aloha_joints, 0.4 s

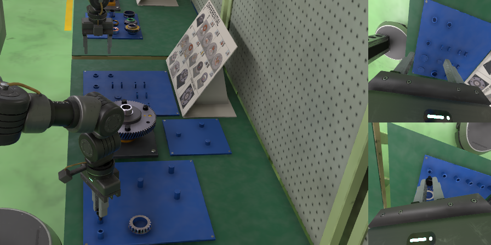R joints 101 69 -119 108 -70 -2 -82, 419 -490 103, 0 0 -100, -50 87 0, 16. L joints 104 46 -113 125 -74 1 80, 431 300 161, 0 0 -100, 100 4 0, 75. Torso joints 777. Base. Camera 396 -1419 987, 19 81 -55, 98 -17 9
[1.813, 0.796, -1.971, 2.175, -1.291, 0.015, 1.391, 0.68, 1.756, 1.208, -2.085, 1.887, -1.224, -0.041, -1.436, 0.14, 0.777, 0.000, 0.000, 0.000]

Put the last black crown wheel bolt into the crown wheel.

[1.811, 0.796, -1.971, 2.169, -1.290, 0.016, 1.385, 0.68, 1.950, 1.092, -2.093, 1.984, -1.335, 0.082, -1.448, 0.00, 0.777, 0.000, 0.000, 0.000]
